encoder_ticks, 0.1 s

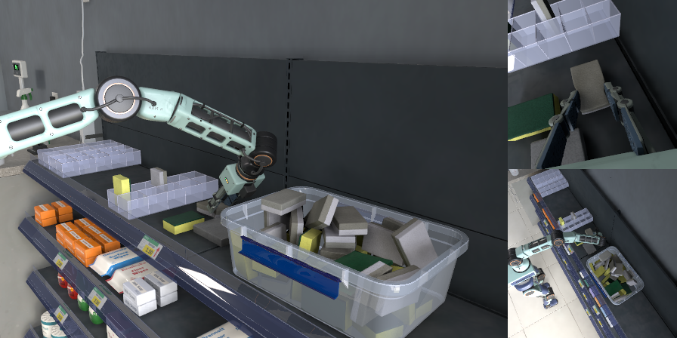R joints 13 67 -11 51 55 82 58, 691 -5 41, 7 70 -71, 100 -8 2, 45. Torso joints 438. Camera -30 -952 480, 64 72 -27, 75 -67 1
2194,2815,1921,2623,2672,2979,2706,45,438

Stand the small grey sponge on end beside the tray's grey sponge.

2167,2731,1899,2718,2685,2938,2606,45,438
